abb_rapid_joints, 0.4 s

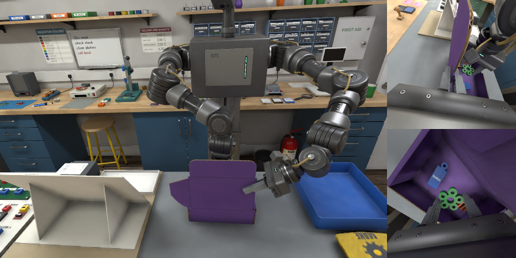R joints 89 2 -113 76 -68 4 107, 545 -47 82, 0 -1 -100, 85 -53 1, 53. L joints 83 22 -108 65 -22 42 60, 633 33 175, -7 -84 -54, -100 8 0, 7. Torso joints 890. Base. Camera 1164 -74 673, -88 -9 -47, -7 100 -5
T_ROB_R: MoveAbsJ [88.6,1.6,-112.9,75.6,-67.7,3.9,106.9], vmax, fine, tool0;
T_ROB_R: g_MoveTo 53.2;
T_ROB_L: MoveAbsJ [83.1,21.9,-107.8,65.4,-21.8,41.6,60.0], vmax, fine, tool0;
T_ROB_L: g_MoveTo 7.0;
Set_torso [890.1];
Set_base [0.0,0.0,0.0];

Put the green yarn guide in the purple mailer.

T_ROB_R: MoveAbsJ [82.2,0.2,-115.5,68.8,-63.3,1.4,102.1], vmax, fine, tool0;
T_ROB_R: g_MoveTo 47.4;
T_ROB_L: MoveAbsJ [83.1,21.8,-108.2,65.1,-21.9,41.6,59.7], vmax, fine, tool0;
T_ROB_L: g_MoveTo 0.0;
